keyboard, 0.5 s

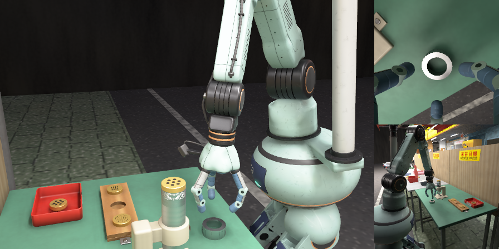R 72 416 697, -5 100 -6, 78 8 62, 67, tips 0 -41 146, 36 21 146, -36 21 146. Base. Camera 498, 0 30 95, 100 -1 0

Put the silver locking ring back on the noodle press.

> a1 f51 s3 i3 l3
